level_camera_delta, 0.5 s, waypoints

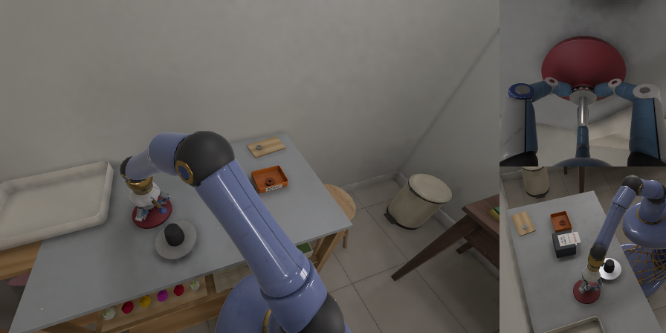R -363 661 454, -22 96 19, -91 -14 -38, 37, tips 0 -26 132, 22 15 132, -23 13 133. Base. Camera 698, 0 71 71, 100 0 0

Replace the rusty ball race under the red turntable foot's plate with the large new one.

R500500500500500500511t500494501i505502501m495503500 B500500500
